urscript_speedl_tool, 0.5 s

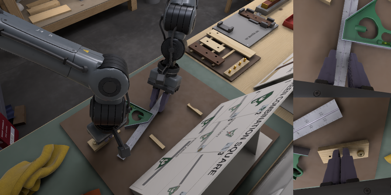R -129 577 317, -20 96 22, -73 0 -68, 6. L 30 594 441, -23 90 -37, -85 0 53, 25. Base. Camera 622, -1 78 63, 100 1 0

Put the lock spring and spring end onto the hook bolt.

speedl(in_tool([-0.023, -0.115, -0.012, 0.04, 1.04, -0.25]), a=5) # right
rq_move(255) # right
speedl(in_tool([0.000, 0.000, 0.000, 0.00, 0.00, 0.00]), a=5) # left
rq_move(255) # left
set_base([0.000, 0.000, 0.000])
